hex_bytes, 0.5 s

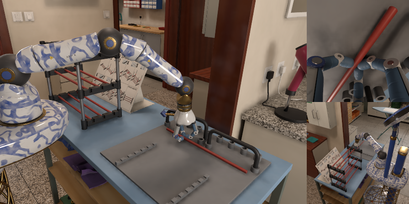R 148 555 886, 8 99 7, 73 -11 67, 5, tips 0 -17 131, 6 4 132, -5 5 132. Base. Camera 1366, 1 40 92, 100 -2 0

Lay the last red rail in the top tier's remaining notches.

8008266A0800800800FB4800800800800800800800800800800800800
